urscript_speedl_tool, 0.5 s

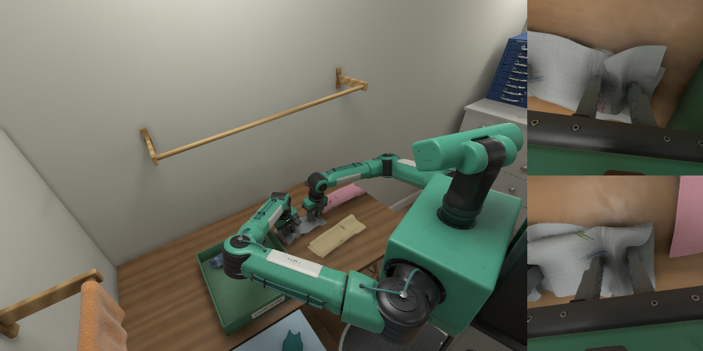R 114 933 871, -13 99 -6, 88 14 46, 32. L -4 932 803, 12 99 7, -88 14 -46, 34. Base. Camera 1730, -8 60 80, 99 13 0

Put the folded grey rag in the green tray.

speedl(in_tool([-0.001, 0.013, -0.001, -0.10, 0.00, 0.00]), a=5) # right
rq_move(154) # right
speedl(in_tool([-0.001, 0.012, 0.001, -0.10, 0.01, 0.00]), a=5) # left
rq_move(152) # left
set_base([0.000, 0.000, 0.000])
